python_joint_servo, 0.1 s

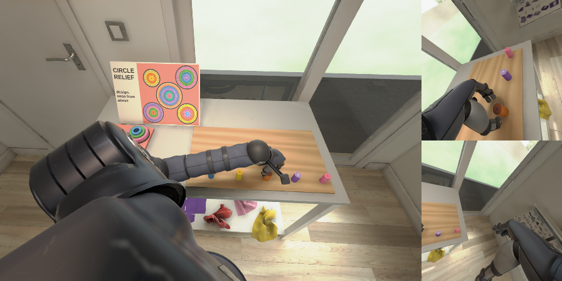R joints 91 35 -64 117 -115 105 -108, 499 -101 450, 0 0 -100, 100 0 0, 96, tips 15 -12 123, 21 106 124, 4 106 125, -13 107 122, -28 104 102. L joints 11 27 -30 108 12 -70 29, 504 170 72, 0 0 -100, -99 13 0, 40, tips 15 -20 124, 23 -74 125, 6 -74 125, -10 -40 66, -21 -39 60. Torso joints 807. Base. Head 49 52. Camera 99 57 711, 40 47 -79, 75 -66 0
right.servo_j([1.587, 0.603, -1.122, 2.043, -2.009, 1.839, -1.879])
right.gripper.move(0.096)
right.move_thumb(0.015, -0.012, 0.123)
right.move_index(0.021, 0.106, 0.124)
right.move_middle(0.004, 0.106, 0.125)
right.move_ring(-0.013, 0.107, 0.122)
right.move_little(-0.028, 0.104, 0.102)
left.servo_j([0.195, 0.468, -0.519, 1.878, 0.214, -1.215, 0.501])
left.gripper.move(0.040)
left.move_thumb(0.015, -0.020, 0.124)
left.move_index(0.023, -0.074, 0.125)
left.move_middle(0.006, -0.074, 0.125)
left.move_ring(-0.010, -0.040, 0.066)
left.move_little(-0.021, -0.039, 0.060)
torso.move(0.807)
base.move(0.000, 0.000, 0.000)
head.move(0.856, 0.906)

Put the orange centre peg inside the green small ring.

left.servo_j([0.180, 0.462, -0.524, 1.844, 0.198, -1.171, 0.501])
left.move_index(0.024, -0.074, 0.125)
left.move_little(-0.021, -0.039, 0.059)
